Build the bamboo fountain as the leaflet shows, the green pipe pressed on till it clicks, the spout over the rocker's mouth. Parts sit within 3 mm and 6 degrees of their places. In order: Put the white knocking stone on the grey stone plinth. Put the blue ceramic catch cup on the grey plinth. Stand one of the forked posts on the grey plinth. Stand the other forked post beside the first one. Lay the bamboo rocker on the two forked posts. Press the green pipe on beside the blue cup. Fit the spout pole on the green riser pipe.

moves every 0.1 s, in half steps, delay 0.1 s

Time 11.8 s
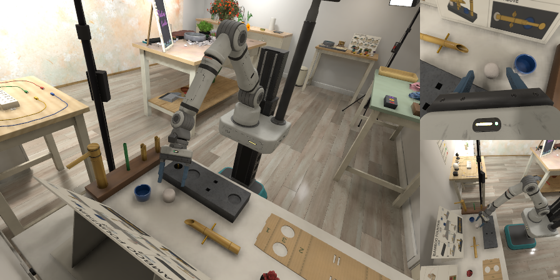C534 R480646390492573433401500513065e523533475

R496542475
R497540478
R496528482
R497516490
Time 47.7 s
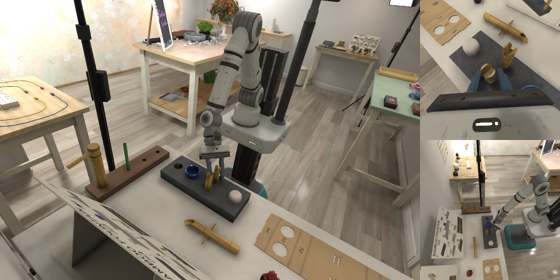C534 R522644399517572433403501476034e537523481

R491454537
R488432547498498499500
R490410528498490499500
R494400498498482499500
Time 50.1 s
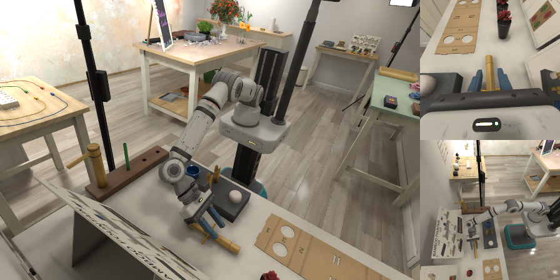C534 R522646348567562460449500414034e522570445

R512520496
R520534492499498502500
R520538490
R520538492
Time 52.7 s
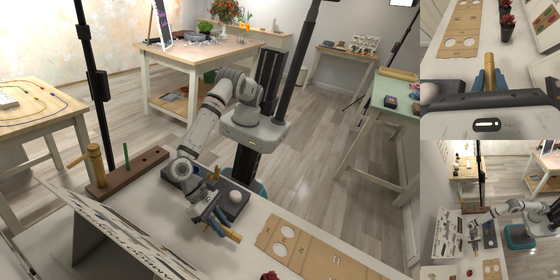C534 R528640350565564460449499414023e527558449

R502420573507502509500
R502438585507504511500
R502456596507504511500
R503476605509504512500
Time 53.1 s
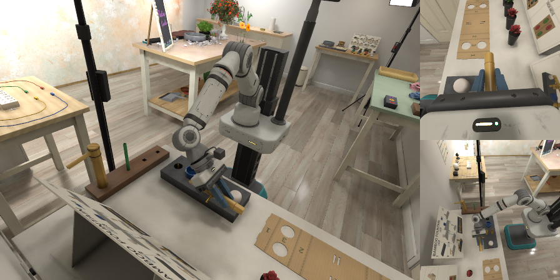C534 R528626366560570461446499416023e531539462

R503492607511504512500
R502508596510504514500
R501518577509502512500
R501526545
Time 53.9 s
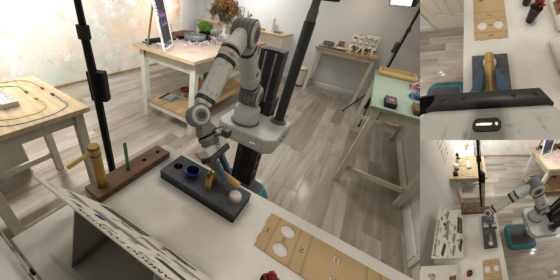C534 R529629390551579465444499417023e536528474

hold
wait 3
R501502498
R501504498
R501508498
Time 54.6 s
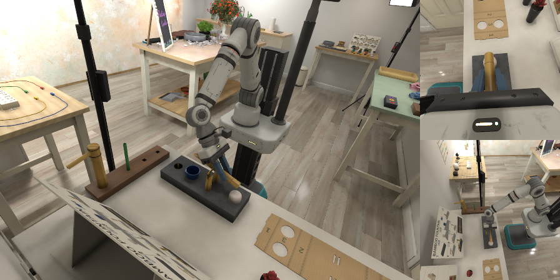C534 R529629390551579464443499418023e535528474

R502510501
R502510501
R500510500
R500510500
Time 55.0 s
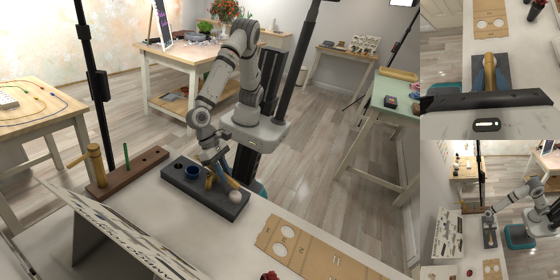C534 R529631389551579464443499418023e535528473

R500510500
R499510502
R499510502
R500512500
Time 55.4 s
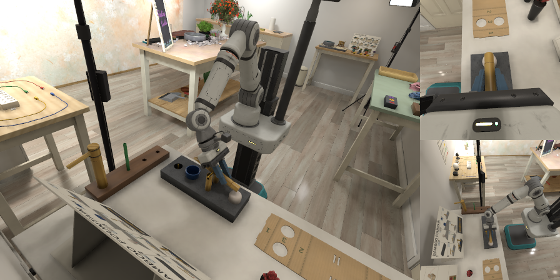C534 R529633389551579464443499418023e535529472

R500510500
R500510500
R500508500
hold
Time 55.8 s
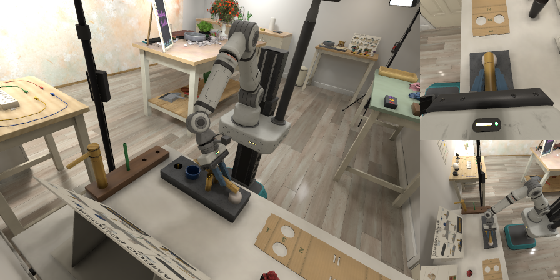C534 R529636389551579464443499418023e534530471

hold
hold
R500502500500500500513
hold
hold
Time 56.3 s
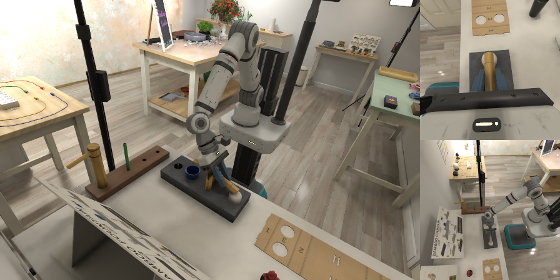C534 R529636389550579465443499418023e534530471

hold
hold
hold
hold
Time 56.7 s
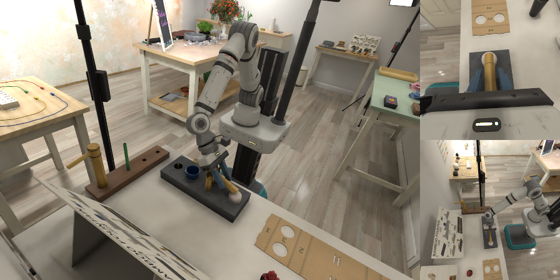C534 R529637389550579465443499418036e534531471

hold
R497486503
R494472506
R488448515500502500500
R484432526500506500500
R482432551500514500500
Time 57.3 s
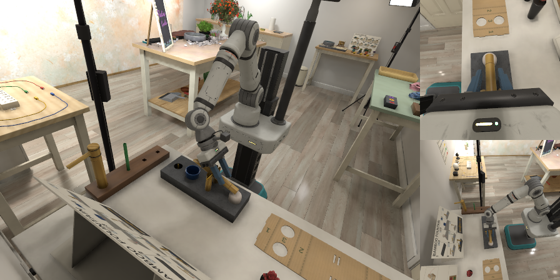C534 R527630391550579464443499418036e535526477

R479446573501524498500
R454466577499532497500
R426480565499536497500
R404492551499538497500
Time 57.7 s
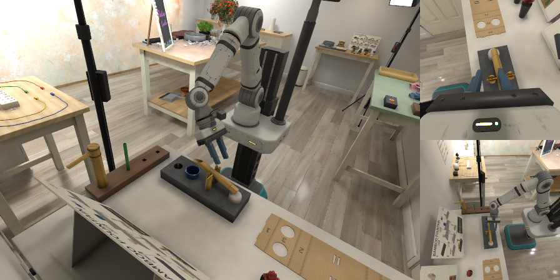C534 R520620405544578455429499430036e538518491

R396496542499538497500
R391496538498538499500
R388498535498538499500
R385500532498536499500
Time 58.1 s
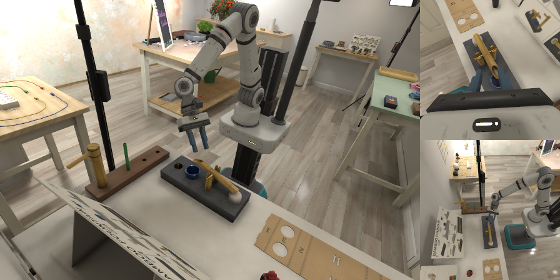C534 R499619413531577444413500451036e533518497

R384502529498536499500
R384504527498536499500
R386506523496538499500
R383512518497538501500
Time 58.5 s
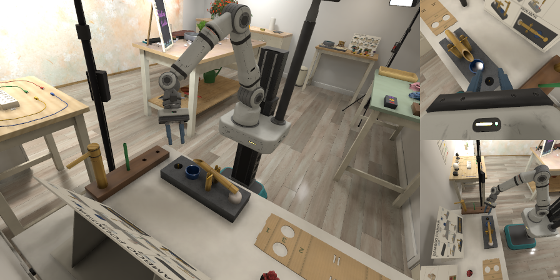C534 R479619419519575437404500471036e527519499

R383516514497536501500
R385524508497534501500
R387530501497534501500
R400538490497530501500
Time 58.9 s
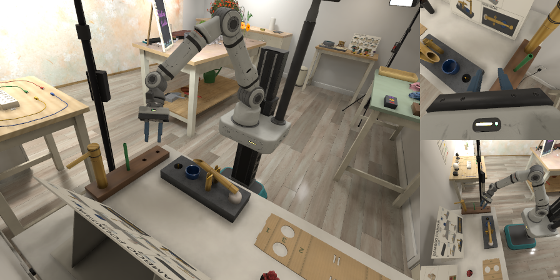C534 R452623422501574433400500499036e515526498

R417540482497526501500
R443534480499518502500
R465522484499510502500
R486510491
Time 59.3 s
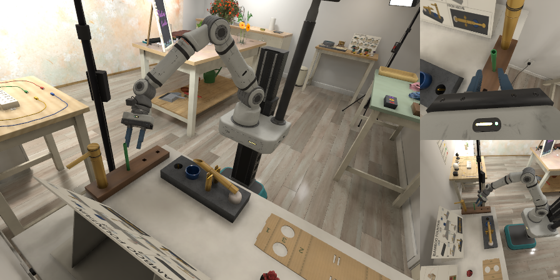C534 R437630419490573433401500515036e507533494

R495502496500502500500
hold
hold
hold
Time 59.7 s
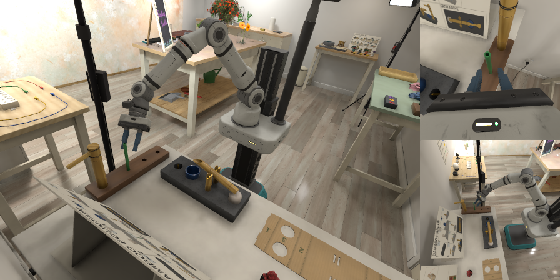C534 R436631418489573433401500516036e507533494

hold
R500506494500500500495
R498512487
R498522476
R496526469497498501500
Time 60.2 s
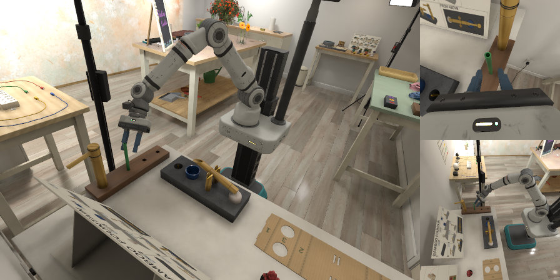C534 R436632416489573433401500516031e506535492

R497530467
R497530471
R497522478
R497514484
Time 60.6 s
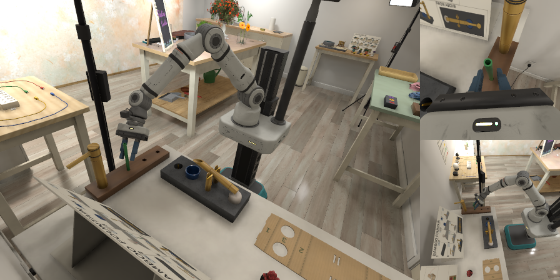C534 R435638410490572432401500515031e503540488

R498508493
hold
hold
hold
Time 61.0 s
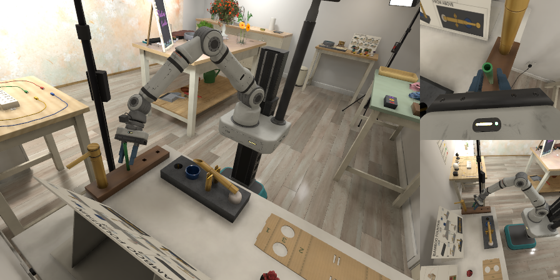C534 R434640409490572432401500515031e502541487

hold
R500500500500500500469
hold
hold
hold
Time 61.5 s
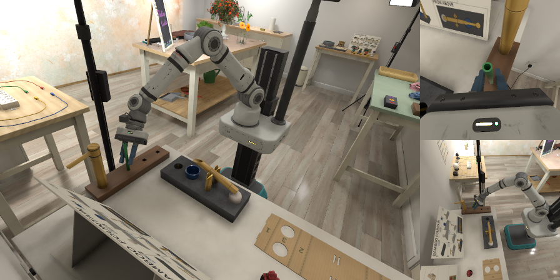C534 R434640409490572432401500515014e502541487

hold
hold
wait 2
R500488500
R500474500
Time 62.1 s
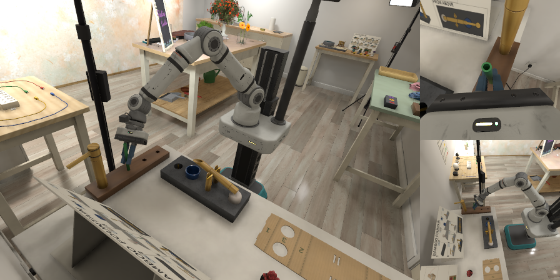C534 R434640409490572432401500515010e502541487

R502452501
R510440501
R537440504500502500500
R568454511500504500500
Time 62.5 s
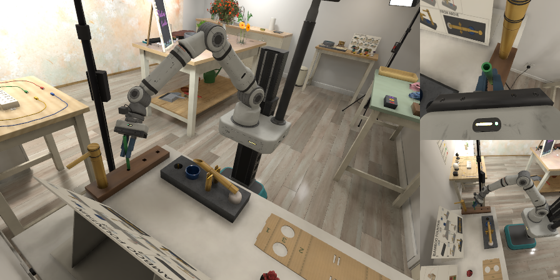C534 R437629409489572432401500515010e508534490

R592470515500506500500
R603480519
R608486519501504498500
R608488519501504498500
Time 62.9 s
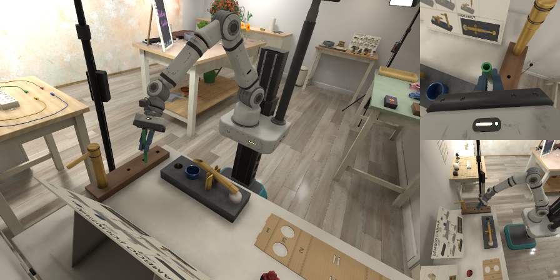C534 R454624412487572432402500519010e518526493

R608488519500506500500
R604490517
R590500515500504500500
R568514511
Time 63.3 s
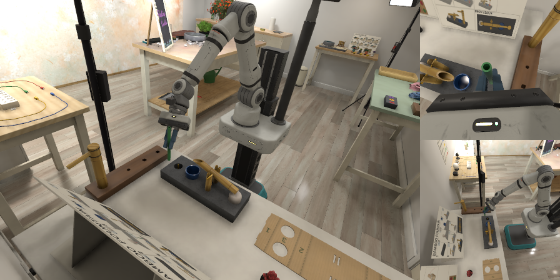C534 R478622416484572432403499523010e535516500

R540522508501502498500
R516520503
R502512501
hold
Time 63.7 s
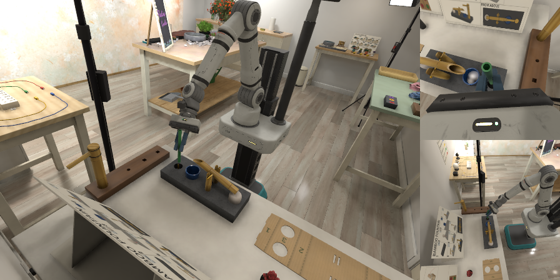C534 R483626417484572433403500524010e537516499

R500500500
hold
R500500500
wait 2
R500502500
R497506501
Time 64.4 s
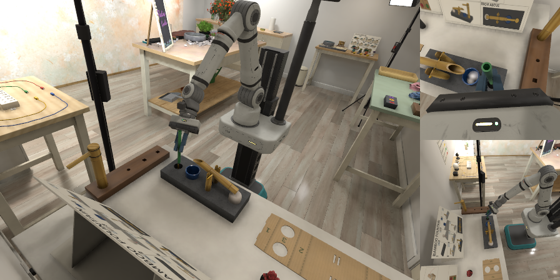C534 R483627417484572433403500524010e536516499

R497510501502500501500
R496510501
R498510499
R500512500501500498500
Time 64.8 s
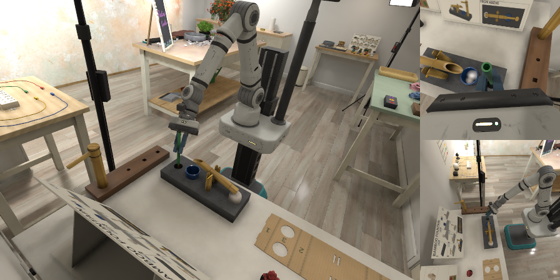C534 R482628417484573433403500524010e536516498

R500512500
R500512500
R500512500
R502512501
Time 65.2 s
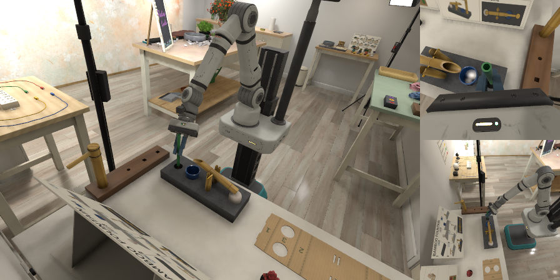C534 R482631417484573433403500524010e534517496

R500512500
R500510500
R500510500
R500512500
